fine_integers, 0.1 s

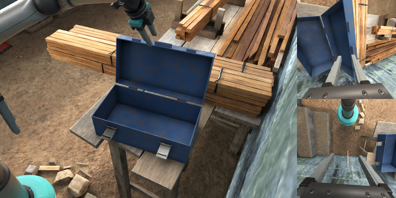R 401 18 425, 0 0 -100, 0 100 0, 80. L 439 593 389, 7 48 -87, -8 87 48, 32. Camera 817 -65 831, -37 61 -70, 86 51 -1
40063,1825,42527,-1,31406,3,8000,43852,59296,38908,-881,29559,7591,3215

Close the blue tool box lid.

40064,1790,42516,3,31415,7,8000,44304,60485,38462,-1040,29063,8569,3216
